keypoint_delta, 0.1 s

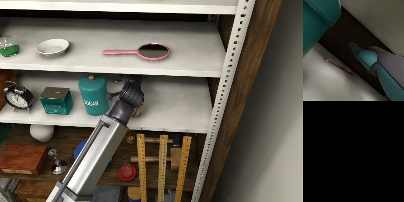R -95 606 824, -2 80 60, -4 -60 80, 6, tips 64 96 80, 23 109 115, 4 125 116, -13 107 115, -30 76 103. Camera 1129, 0 66 75, 100 0 0

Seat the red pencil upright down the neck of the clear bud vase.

R497510529502516470496517481t500500500i500502499r500502500l500500500
